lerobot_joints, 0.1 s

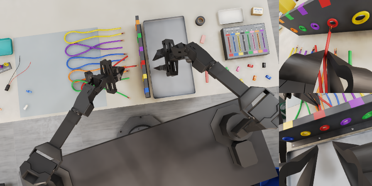R joints 25 14 95 33 57 111, 453 -189 73, 8 54 -84, 98 -19 -3, 33. L joints 46 36 70 25 29 98, 484 -38 48, 34 -66 -67, -82 14 -56, 6. Camera 290 -56 982, 7 -2 -100, -31 -95 0
{"right_j1.pos": 24.6, "right_j2.pos": 13.5, "right_j3.pos": 94.7, "right_j4.pos": 32.8, "right_j5.pos": 56.9, "right_j6.pos": 111.5, "right_grip.pos": 50, "left_j1.pos": 46.5, "left_j2.pos": 36.3, "left_j3.pos": 69.7, "left_j4.pos": 25.0, "left_j5.pos": 29.3, "left_j6.pos": 98.3, "left_grip.pos": 9}

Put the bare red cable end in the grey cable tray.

{"right_j1.pos": 24.9, "right_j2.pos": 16.2, "right_j3.pos": 91.8, "right_j4.pos": 31.7, "right_j5.pos": 57.9, "right_j6.pos": 112.7, "right_grip.pos": 50, "left_j1.pos": 46.5, "left_j2.pos": 36.4, "left_j3.pos": 69.5, "left_j4.pos": 25.0, "left_j5.pos": 29.4, "left_j6.pos": 98.3, "left_grip.pos": 1}
